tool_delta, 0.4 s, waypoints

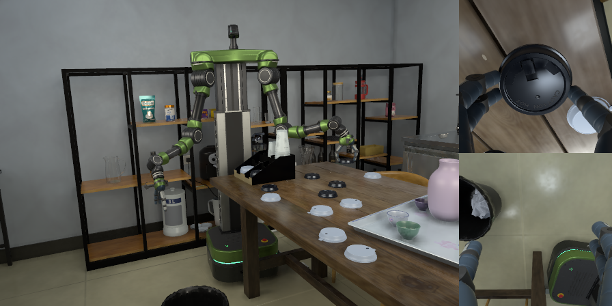R -402 582 1806, 0 100 0, -45 0 89, 126, tips 0 -74 145, 12 73 147, -12 73 147. L 704 428 2080, 0 100 0, 98 0 -19, 77, tips 0 47 146, 12 -47 147, -12 -47 147. Base. Camera 1276, -1 17 99, 100 5 0

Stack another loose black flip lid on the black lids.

R500500500500500500500t500500500i500501500m500500500 L428394394501501509485t500491500i500509500m500507500 B500500500
